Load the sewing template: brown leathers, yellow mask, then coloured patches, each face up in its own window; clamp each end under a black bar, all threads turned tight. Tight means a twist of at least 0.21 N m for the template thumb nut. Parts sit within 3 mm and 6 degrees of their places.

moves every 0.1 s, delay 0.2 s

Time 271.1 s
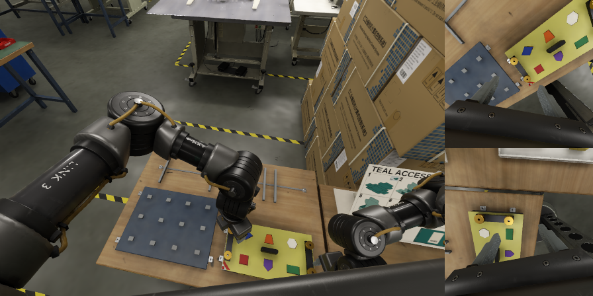C551 R573676264500600500511500401079e625600296 L506661298500600500552500415080e456569320 E494552

hold
hold
hold
hold
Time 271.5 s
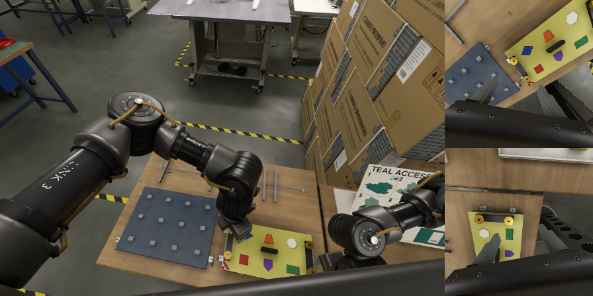C551 R573676264500600500511500401079e625600296 L506661297500600500552500415080e456569321 E494552

hold
hold
hold
hold
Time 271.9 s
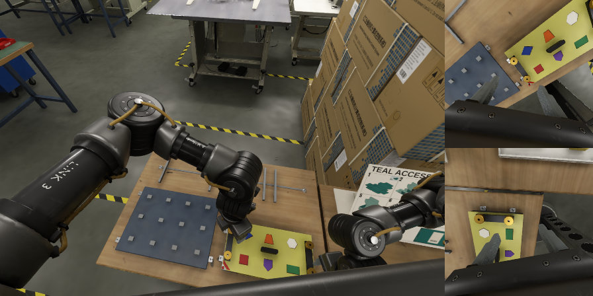C551 R573676264500600500511500401079e625600296 L506661297500600500552500415080e456569321 E494552

done
